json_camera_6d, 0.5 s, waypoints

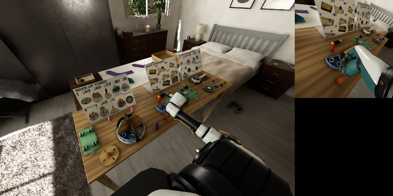R 149 46 830, -30 57 77, 41 -65 64, 9, tips 15 30 125, 16 64 126, 7 44 74, -10 40 66, -22 39 59. Base. Head -34 43. Camera 741, 0 -73 -68
{"arm": {"position": [0.149, 0.046, 0.830], "rotation": [-0.862, -0.506, 0.039, 0.410, -0.649, 0.640], "gripper": 0.009, "thumb": [0.015, 0.030, 0.125], "index": [0.016, 0.064, 0.126], "middle": [0.007, 0.044, 0.074], "ring": [-0.010, 0.040, 0.066], "little": [-0.022, 0.039, 0.059]}, "base": [0.000, 0.000, 0.000], "head": [-0.600, 0.749]}

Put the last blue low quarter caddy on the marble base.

{"arm": {"position": [0.131, 0.061, 0.868], "rotation": [-0.790, -0.597, 0.138, 0.564, -0.622, 0.542], "gripper": 0.009, "thumb": [0.015, 0.030, 0.124], "index": [0.016, 0.065, 0.126], "middle": [0.007, 0.043, 0.074], "ring": [-0.010, 0.040, 0.066], "little": [-0.022, 0.039, 0.058]}, "base": [0.000, 0.000, 0.000], "head": [-0.594, 0.753]}
